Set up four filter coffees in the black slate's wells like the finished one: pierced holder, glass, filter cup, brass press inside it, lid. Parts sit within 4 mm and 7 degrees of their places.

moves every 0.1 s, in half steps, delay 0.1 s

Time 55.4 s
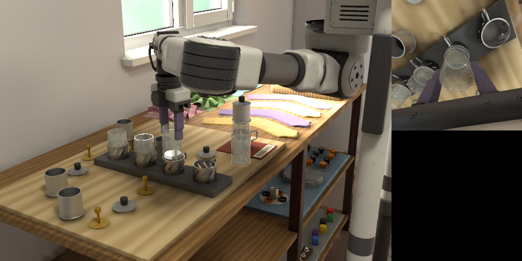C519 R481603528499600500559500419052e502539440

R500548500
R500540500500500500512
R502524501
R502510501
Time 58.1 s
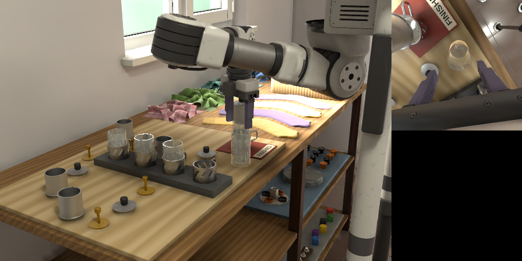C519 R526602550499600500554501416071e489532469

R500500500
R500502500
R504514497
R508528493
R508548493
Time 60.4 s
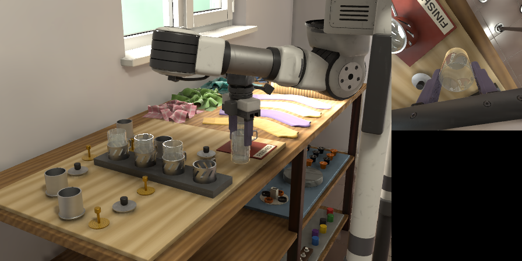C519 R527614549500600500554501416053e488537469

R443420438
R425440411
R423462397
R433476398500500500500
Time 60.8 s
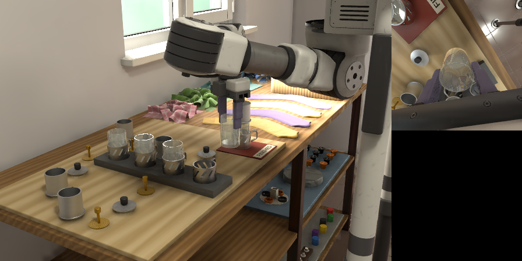C519 R517598537499600501554501416053e498532448

R454486419e570526409
R473492445500502500500e548520445
R486496473
hold
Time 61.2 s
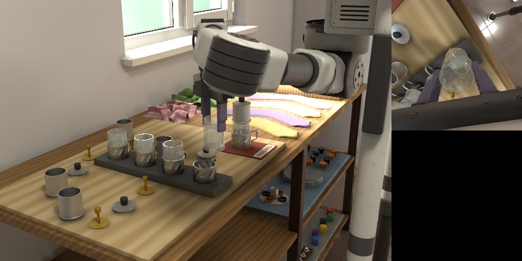C519 R507594520500600501553501415053e513537429

R500500500
hold
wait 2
R488506492
R476514484
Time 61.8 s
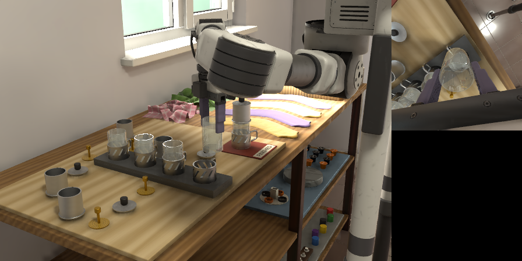C519 R506594518500600501553501415053e514537428

R471526482
R476536484
R486534491499500502500
R495530496
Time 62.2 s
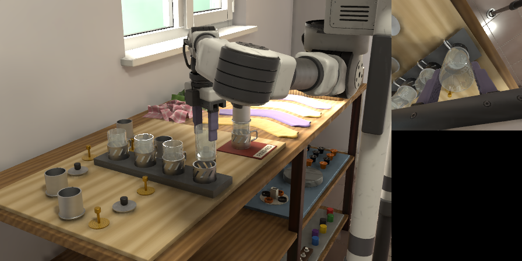C519 R501599515500600501553501415053e516540425

R500538500
R502550501
R502548501
R500538500500500500512
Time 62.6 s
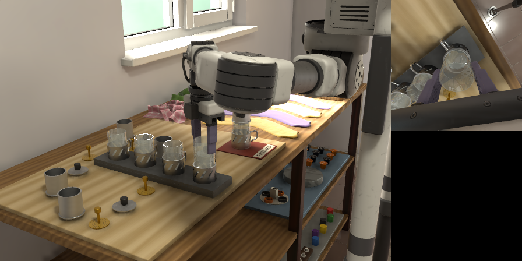C519 R501608515499600500553501415053e516543425

R500522500
R500510500
hold
hold
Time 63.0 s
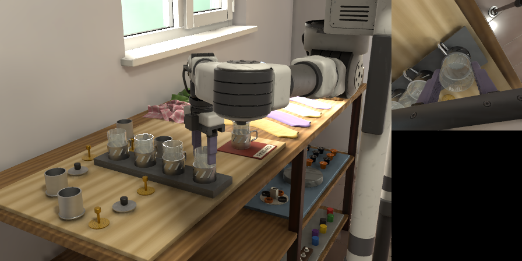C519 R501613515499600500553501415053e515546425

hold
hold
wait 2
R500482500
R498462499500500500506
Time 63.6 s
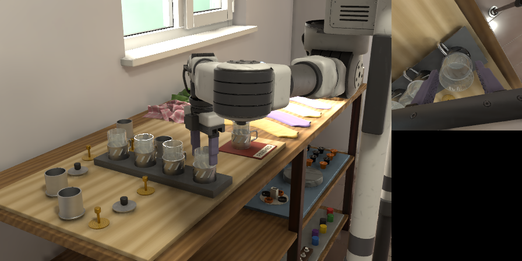C519 R501613515499600500553501415065e515546425

R487448498e504480500
R468446498e501484503
R430460498
R394478499
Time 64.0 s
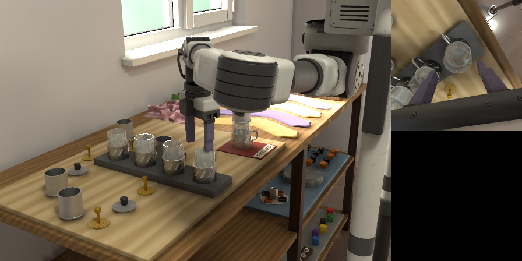C519 R496603514499600500553501415071e516542425

R371494496
R360502496
R356510496
R353512497
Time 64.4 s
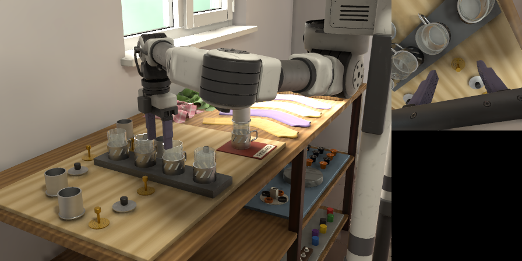C519 R470601513500600500553500415071e510542430

R354516495501500503500
R354516495
R354518495
R356516496
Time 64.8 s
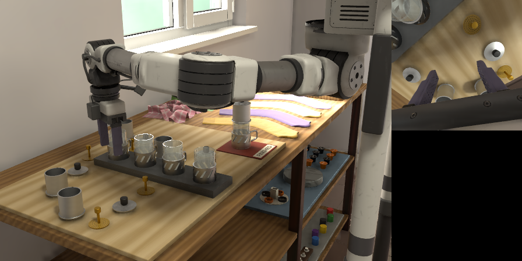C519 R440604512500600500553500415071e501545440

R365516496
R377516497
R406512498
R439508498
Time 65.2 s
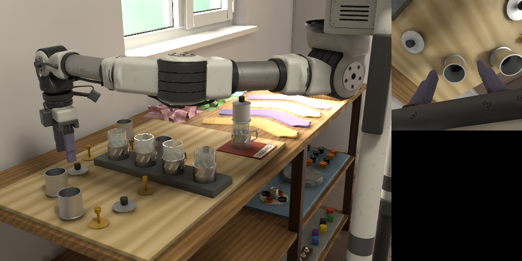C519 R414607511501600500553500415071e490548457

R470504499
R489502499
hold
hold
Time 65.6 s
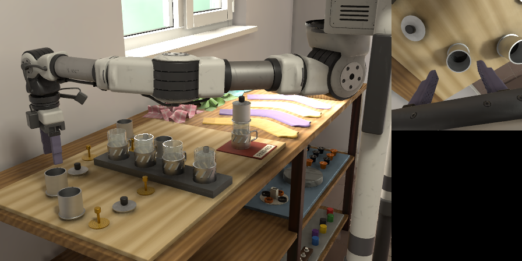C519 R409608510500600500553500415071e487549465

R501514498
R503530495
R504552495
R503564499
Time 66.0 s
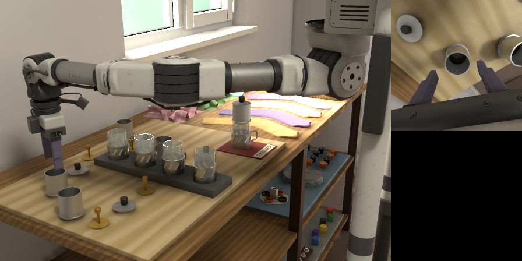C519 R409612509500600500553500415071e488551464

R502560501
R500544500500500500477
R500522500
R500510500
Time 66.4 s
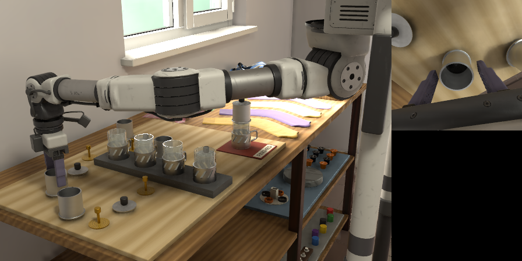C519 R409623509500600500553500415071e488556464

hold
hold
hold
hold
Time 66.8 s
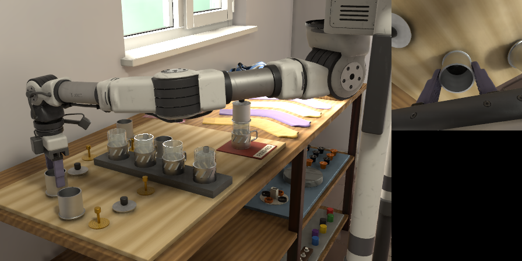C519 R409624509500600500553500415052e488557464

hold
R500500500500500500494
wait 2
R501482503
R506462507
R522440528
R542428551
R558424574498500499500e502466501
